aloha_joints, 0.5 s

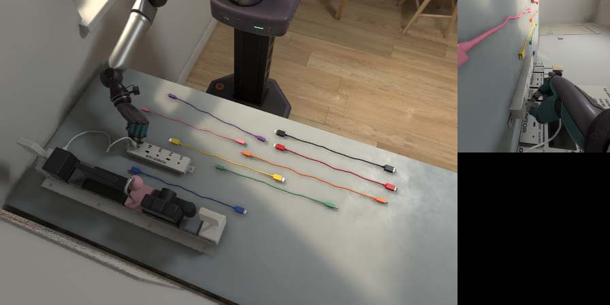R joints 75 112 84 71 -36 48 -144, 634 -179 825, 78 14 -61, -1 98 21, 0, tips 13 37 123, 16 57 126, 6 45 63, -10 44 55, -22 41 51. Torso joints 733. Base. Camera 969 316 1797, -39 -17 -90, -37 93 -1
[1.313, 1.956, 1.460, 1.234, -0.636, 0.840, -2.505, 0.00, 0.013, 0.037, 0.123, 0.016, 0.057, 0.126, 0.006, 0.045, 0.063, -0.010, 0.044, 0.055, -0.022, 0.041, 0.051, 0.733, 0.000, 0.000, 0.000]

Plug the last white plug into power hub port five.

[1.306, 1.939, 1.431, 1.249, -0.672, 0.798, -2.503, 0.00, 0.020, 0.060, 0.113, 0.022, 0.029, 0.112, 0.006, 0.045, 0.063, -0.010, 0.043, 0.056, -0.021, 0.041, 0.051, 0.732, 0.000, 0.000, 0.000]
